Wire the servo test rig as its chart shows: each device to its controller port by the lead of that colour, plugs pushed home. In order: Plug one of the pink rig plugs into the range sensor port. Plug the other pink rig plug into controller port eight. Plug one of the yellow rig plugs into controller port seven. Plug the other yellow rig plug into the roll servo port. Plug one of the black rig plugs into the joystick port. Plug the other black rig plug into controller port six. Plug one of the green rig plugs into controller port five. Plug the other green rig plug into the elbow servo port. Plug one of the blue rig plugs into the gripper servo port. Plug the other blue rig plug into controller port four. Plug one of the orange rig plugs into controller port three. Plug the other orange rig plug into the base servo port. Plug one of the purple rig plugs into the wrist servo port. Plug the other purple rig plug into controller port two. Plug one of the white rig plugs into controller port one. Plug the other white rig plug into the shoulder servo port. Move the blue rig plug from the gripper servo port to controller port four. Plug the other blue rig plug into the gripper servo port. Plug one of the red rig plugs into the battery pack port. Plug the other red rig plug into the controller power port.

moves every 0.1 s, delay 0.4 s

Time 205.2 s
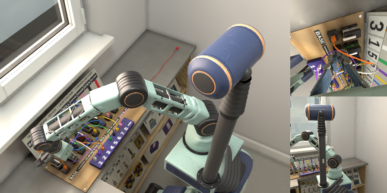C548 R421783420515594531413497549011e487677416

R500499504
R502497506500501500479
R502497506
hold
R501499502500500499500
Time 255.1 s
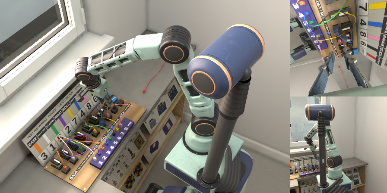C548 R455755476512596523413499549029e521650438

R535510547471499516500
R533519545472499515500e492531574
R532528542473499514500e497543582
R531534540475499513500
R528538537477500512500
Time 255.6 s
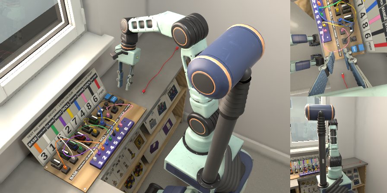C548 R476754501484594469412501547029e533649454

R524540531480500510500
R520541525484499508500
R514536516491499505500
R508531510495500503500
R504522505
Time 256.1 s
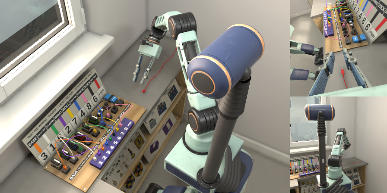C548 R493771523464563431412500547029e533673496

R502514503499500500500
R501506501
hold
hold
hold
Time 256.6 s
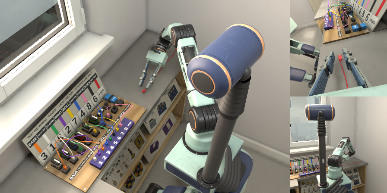C548 R499786530460550423411500546029e537698513

R499502499500500500490
R499503498
R498504498
R499505499
R500506500
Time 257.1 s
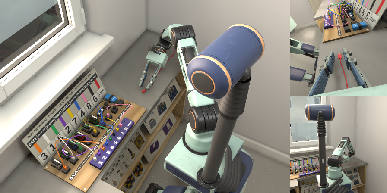C548 R499788530460550423411500546029e537700514

R500506500
R500506500
R500506499
R499505498
R499505497
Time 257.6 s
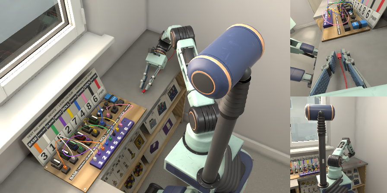C548 R499790530460550423411500546019e537701514

R500500500
hold
hold
hold
hold
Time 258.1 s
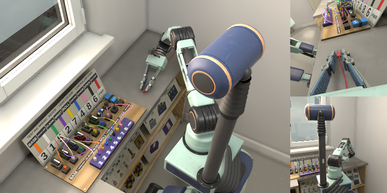C548 R499792530460550423411500546019e537702515

hold
R500500500500500500481
hold
hold
hold
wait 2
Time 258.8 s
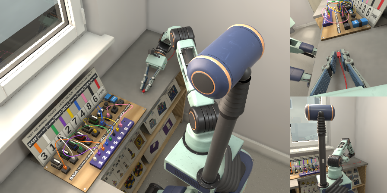C548 R499792530460550423411500546012e537702515

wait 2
R499495499502500499500
R497490498503500498500
R495481495507500496500
R493472493511500494500
R489464488517500490500
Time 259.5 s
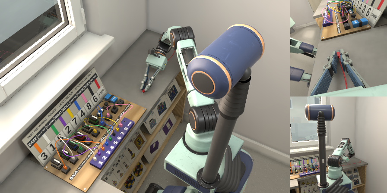C548 R499792530460550423411500546011e537702515

R486461485522499487500
R484461483526499485500
R482461482529500484500
R482464482530500483500
R482468482530500483500
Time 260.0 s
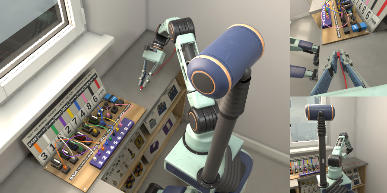C548 R495780527465566434412500547011e533681503

R480477480530500483500
R478486479530500483500
R476495478530500484500
R476502478530500485500
R478510480526501487500
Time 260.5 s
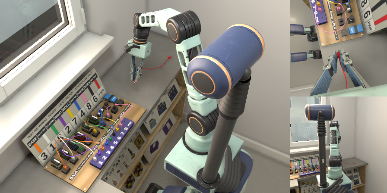C548 R485760517490597479412501548011e530652462

R479517483521501490500
R484526488513500494500
R488532491506500497500
R491534493502500499500
R493531494
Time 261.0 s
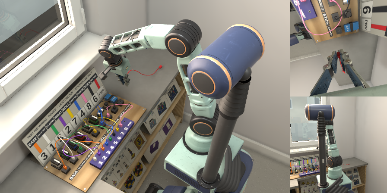C548 R473758505518593532413501549011e526649443

R495523496
R497513498
R499505499
hold
hold
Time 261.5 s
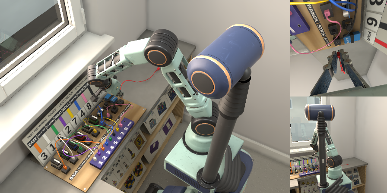C548 R466774500525586544413500549011e510656441

R500504500500500501500
R499507499501500501500
R499507499
R499506500
R500506500
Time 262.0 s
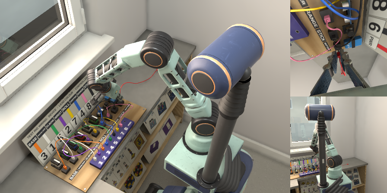C548 R465778499524587543413500549011e508657441

R500506500
R500506500
hold
hold
hold
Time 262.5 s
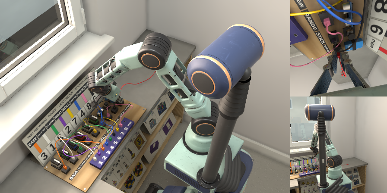C548 R465781499524586544413499549011e506658441

R500507501
R500511501
hold
R500506501
R500506501499500501500
hold
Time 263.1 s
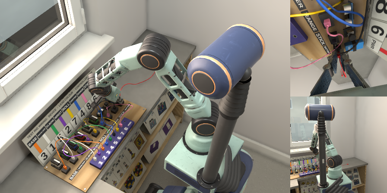C548 R465782499524586545413499549011e505659441

hold
R500503501
R499501500499500500510
R499501500499500500509
hold
hold
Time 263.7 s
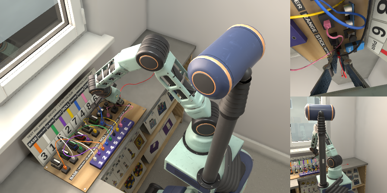C548 R465783499524586545413498549011e504660440

R501498500
R501494500
R500489500
R501478500500499500500
R502467502500497498509
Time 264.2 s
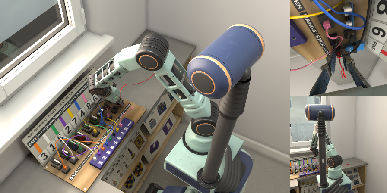C548 R465783499524587544413499549020e504660441

R506458506499492494500
R509453511497485489500
R514458518496479484500
R517465524494474479500
R518479526492471476500
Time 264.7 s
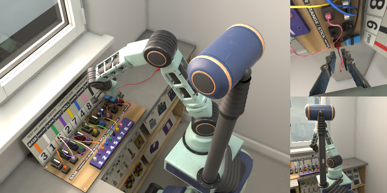C548 R466771499524586545411501545025e510655440

R520489528491470475500
R521497529491471475500
R521499529491471474500
R521499529491470474500
R520499529491471474500
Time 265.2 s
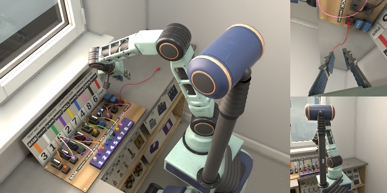C548 R474753511532582548407536500029e520651442

R521500530491471474500
R521501530490471474500
R522503529489471474500
R520508528489473474500
R521514529488474472500
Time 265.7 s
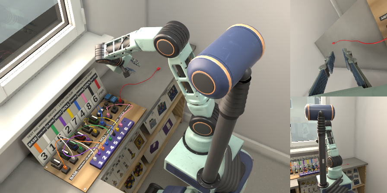C548 R486752527541573554447568449029e519652448

R521520529487475471500
R521523529487477471500
R520525529487477471500
R520527528487478472500
R519528527488479473500
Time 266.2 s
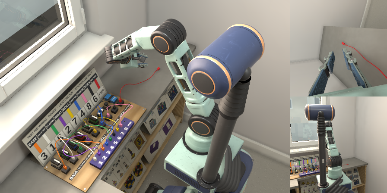C548 R497757543547564561516562423029e517655454

R516530524489482477500
R513532519491486482500
R510531514495491488500
R507529509497495493500e489520516
R504521505498497497500
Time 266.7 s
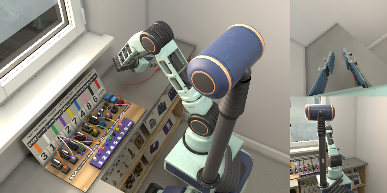C548 R509772558552553567570519431029e508664466

R502513503499498499500
R501506501
hold
R500500500500500500500
hold
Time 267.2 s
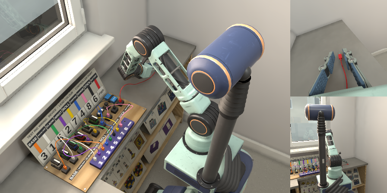C548 R513786564552550569579500439029e501675475

R500500500500500500490
R501501501
R502503502
R503504503
R501505502
R500505500
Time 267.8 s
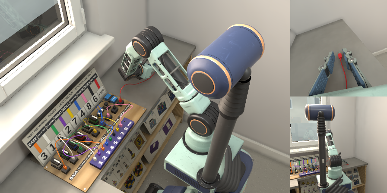C548 R513787564552550569580500440027e501677476

R500506500
R500506500
R500506501
R500505502
R501505503
